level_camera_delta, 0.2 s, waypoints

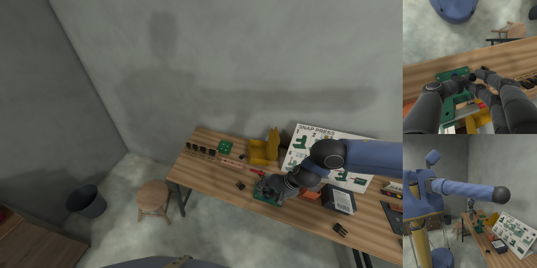R 299 695 316, -14 96 23, -79 -24 56, 0, tips 0 -9 175, 15 18 179, -15 0 174. Base. Camera 876, 0 70 71, 100 1 0

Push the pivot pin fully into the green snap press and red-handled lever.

R526507489506500506500t500521489i500469484m500489494
